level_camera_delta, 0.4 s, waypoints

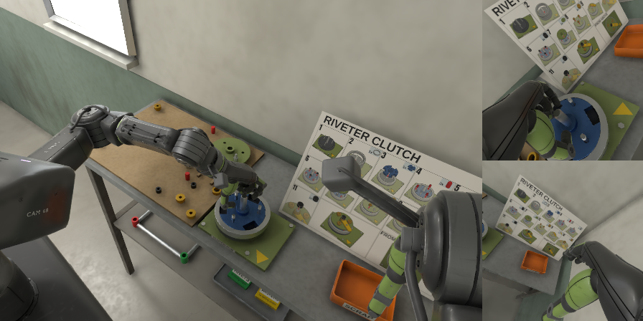R 213 354 183, 0 100 0, 67 0 74, 96, tips 15 -12 123, 21 106 124, 4 106 125, -13 107 122, -28 104 102. L 50 647 501, 13 98 -16, -88 3 -47, 29, tips 15 -16 107, 16 -76 108, 6 -44 75, -10 -41 63, -22 -39 56. Base. Camera 736, 5 70 71, 100 -7 0

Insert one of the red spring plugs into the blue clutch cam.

R500500499 L501445499500500500497t501498500i500500500m500501500r500500502l501500503 B500500500
